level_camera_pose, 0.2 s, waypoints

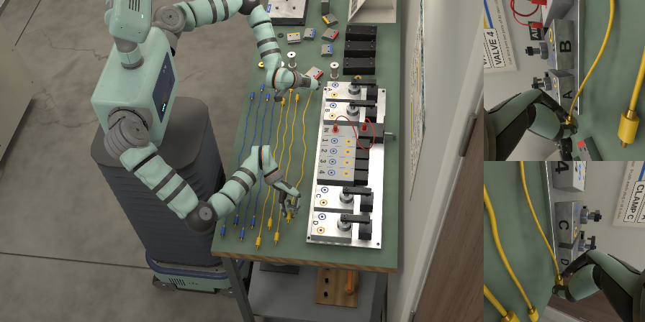R -55 1565 916, -14 71 -69, 98 -1 -21, 3, tips 13 28 104, 14 51 106, 6 38 55. L 65 1565 1464, 23 70 67, -95 0 32, 3, tips 13 -27 105, 13 -50 106, 6 -37 56. Base. Camera 1615, -11 80 59, 99 13 0
R486891479486571431598499479003t500500500i500500500m500500500 L516891616523570567405500532003t500500500i500500500m500500500 B500500500

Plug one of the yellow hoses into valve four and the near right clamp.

R486891479486571431598499479000t501505499i500494498m500499501 L516891616523570567405500532000t501493498i501506498
